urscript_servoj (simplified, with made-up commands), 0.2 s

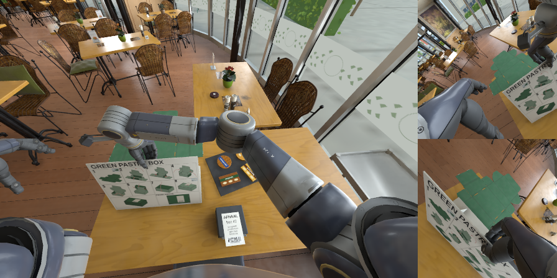R joints -29 82 -79 56 -114 90 -111, 381 235 269, -41 -10 -91, 88 21 -42, 0, tips 16 41 124, 20 55 124, 4 53 125, -12 50 121, -28 52 109. L joints 100 61 -38 111 78 -108 -8, 308 470 405, 0 0 -100, -100 0 0, 96, tips 15 12 123, 21 -106 124, 4 -106 125, -13 -107 122, -28 -104 102. Torso joints 682. Base. Head -3 52. Camera 109 0 757, 62 -3 -78, -5 -100 0
right: servoj([-0.5013, 1.4326, -1.3730, 0.9696, -1.9935, 1.5772, -1.9314])
right: rq_move(255)
right: set_thumb([0.016, 0.041, 0.124])
right: set_index([0.020, 0.055, 0.124])
right: set_middle([0.004, 0.053, 0.125])
right: set_ring([-0.012, 0.050, 0.121])
right: set_little([-0.028, 0.052, 0.109])
left: servoj([1.7398, 1.0713, -0.6633, 1.9312, 1.3632, -1.8911, -0.1479])
left: rq_move(0)
left: set_thumb([0.015, 0.012, 0.123])
left: set_index([0.021, -0.106, 0.124])
left: set_middle([0.004, -0.106, 0.125])
left: set_ring([-0.013, -0.107, 0.122])
left: set_little([-0.028, -0.104, 0.102])
set_torso([0.682])
set_base([0.000, 0.000, 0.0000])
set_head([-0.0508, 0.8998])

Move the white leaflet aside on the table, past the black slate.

right: servoj([-0.4857, 1.4804, -1.3533, 0.9722, -1.9646, 1.6188, -1.9557])
right: rq_move(254)
right: set_thumb([0.017, 0.058, 0.117])
right: set_index([0.020, 0.049, 0.122])
right: set_middle([0.005, 0.046, 0.122])
right: set_ring([-0.012, 0.048, 0.120])
left: servoj([1.7398, 1.0711, -0.6634, 1.9325, 1.3632, -1.8912, -0.1471])
set_base([0.000, 0.000, 0.0001])
set_head([-0.0495, 0.8994])
